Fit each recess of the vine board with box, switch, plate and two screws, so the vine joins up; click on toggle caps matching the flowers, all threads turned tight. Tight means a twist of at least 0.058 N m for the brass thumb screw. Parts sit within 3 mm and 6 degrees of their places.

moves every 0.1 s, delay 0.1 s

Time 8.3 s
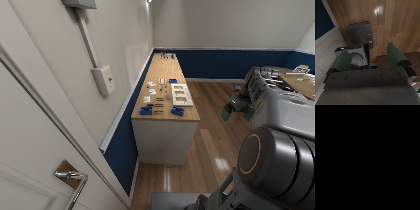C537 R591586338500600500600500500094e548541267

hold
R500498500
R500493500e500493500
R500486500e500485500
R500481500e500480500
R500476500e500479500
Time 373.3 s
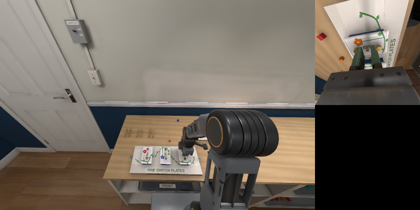C537 R544663339500600500510500400020e543546288

R501500510500446500500
R501500510499446500500
R500500510499449500500
R500500508500454501500
R500504506500467501500
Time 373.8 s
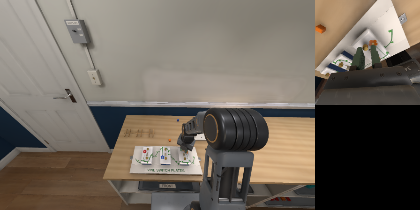C537 R544663344501600499590499456020e543548292

R501512503500483500500
R500512501
R500506500
hold
R500500500
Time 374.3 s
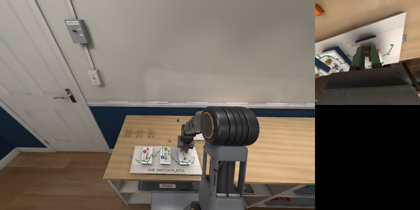C537 R544667346500600499599500486020e544550296

hold
R500500500500500500480
hold
hold
hold
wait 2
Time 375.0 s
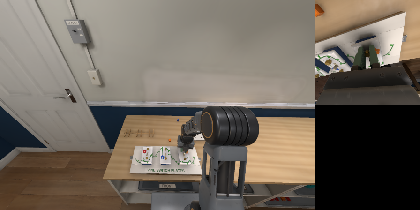C537 R544667346500600499599500486014e544550296

R500500500500511500500
R500501500500532500500
R500501500500547500500
R500501500500551500500
R500501500500553500500
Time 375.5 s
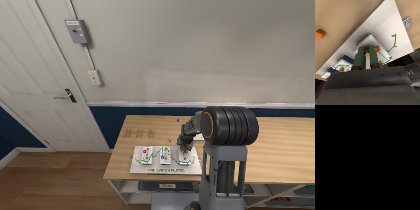C537 R544667346500600499579499439014e544550296

R500501500500553500500
R500501500500552499500
R500501500500551499500
R500501500500552500500
R500501500500552500500
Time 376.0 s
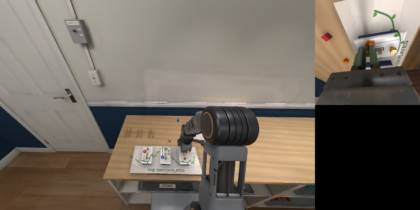C537 R544667346500600499492499400014e544550296

R500501501500551499500
R500501501500552499500
R500501501500553499500
R500501501501552499500
R500501501501540500500
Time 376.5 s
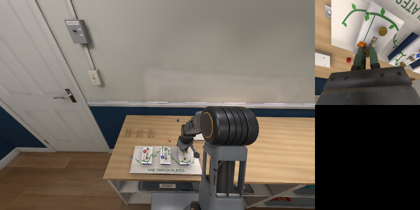C537 R544667346500600499412500452014e544550296

R501501501500520500500
hold
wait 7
R501501500500500500510
R501501500500500500506
hold
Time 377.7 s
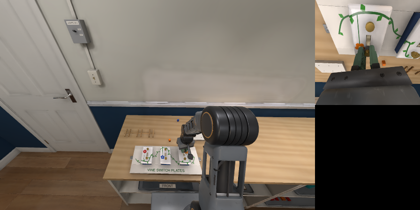C537 R544667346500600499403500478013e544550296

hold
hold
hold
R500495500500499500500
R500488500
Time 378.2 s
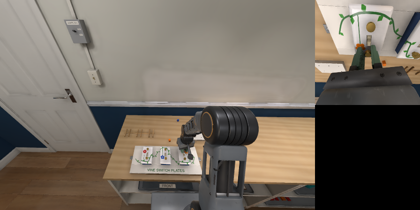C537 R544667346500600499403500477019e544550296

R500486500500490500500
R500492500500475500500
R500497500501462500500
R500500500500455500500
R500500499500456500500
